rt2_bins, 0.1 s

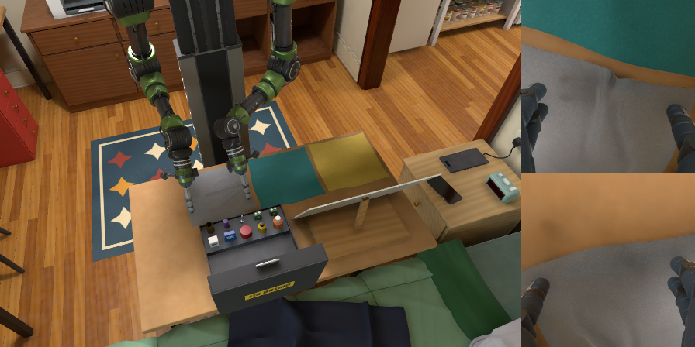R 333 -202 38, -2 0 -100, -99 14 2, 126, tips 0 -72 146, 12 72 147, -12 71 147. L 339 -12 38, -2 0 -100, 99 14 -2, 126, tips 0 72 146, 12 -71 147, -12 -72 147. Base. Camera 1245 -159 1198, -61 15 -77, 29 96 -4

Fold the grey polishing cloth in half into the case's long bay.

0 128 129 127 128 128 128 11 128 132 129 128 125 129 128 125 129 127 128 127 128 128 128 8 128 124 129 128 131 129 128 130 129 128 128 128
